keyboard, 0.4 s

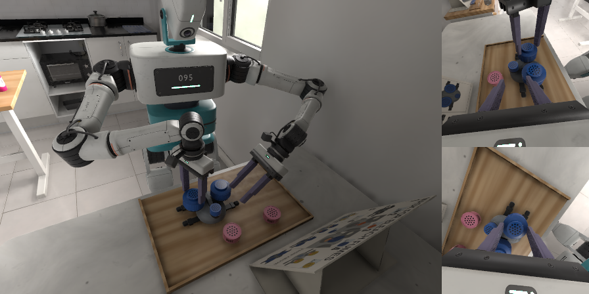R -59 576 505, 0 100 0, -75 0 66, 65. L 90 573 515, -64 70 -32, -45 0 89, 60. Base. Camera 673, 3 60 80, 100 -5 0

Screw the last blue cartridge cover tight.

R> a1 r23 w1 k1 l1
